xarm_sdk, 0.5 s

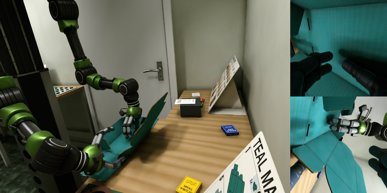R 521 -134 885, 12 98 -15, -41 18 89, 101, tips 0 -60 145, 12 58 147, -12 58 147. L 497 22 824, 7 -65 -76, 14 76 -64, 15, tips 0 14 143, 12 -18 146, -12 -18 146. Base. Camera 895 -592 1247, -41 86 -31, 91 39 -13
right.set_servo_cartesian([521.4, -133.8, 885.0, 99.4, 25.2, 176.9])
right.set_gripper_position(681)
right.move_thumb(0.0, -60.1, 145.4)
right.move_index(11.5, 58.0, 146.7)
right.move_middle(-11.5, 58.0, 146.7)
left.set_servo_cartesian([497.4, 22.0, 823.9, -140.1, 8.0, 176.5])
left.set_gripper_position(98)
left.move_thumb(0.0, 13.6, 143.5)
left.move_index(11.5, -18.1, 146.5)
left.move_middle(-11.5, -18.1, 146.5)
base.move(0.0, 0.0, 0.0)

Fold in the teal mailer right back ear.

right.set_servo_cartesian([502.4, -60.1, 890.6, 99.3, 16.1, 177.1])
right.set_gripper_position(673)
right.move_thumb(0.0, -59.1, 145.6)
right.move_index(11.5, 58.4, 146.7)
right.move_middle(-11.5, 58.4, 146.7)
left.set_servo_cartesian([496.8, 24.4, 814.5, -140.4, 7.8, 176.5])
left.set_gripper_position(361)
left.move_thumb(0.0, 51.6, 148.4)
left.move_index(11.5, -18.4, 146.6)
left.move_middle(-11.5, -18.4, 146.6)
base.move(0.1, 0.1, 0.0)
